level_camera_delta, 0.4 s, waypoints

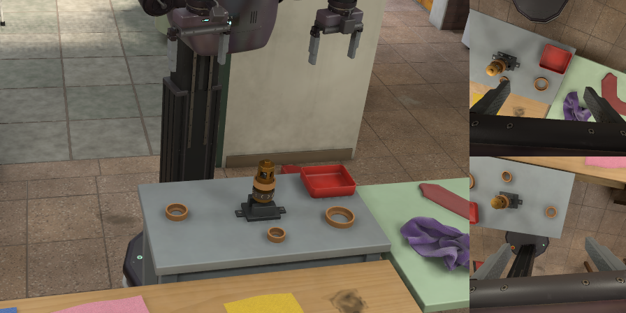R -28 654 1412, -1 100 0, -88 -1 -48, 110. L 305 703 1612, -1 100 0, 88 1 48, 110. Base. Camera 1094, 4 53 84, 100 -8 0

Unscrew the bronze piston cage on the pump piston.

R489501498500500499500 L490497498500500499500 B458425430
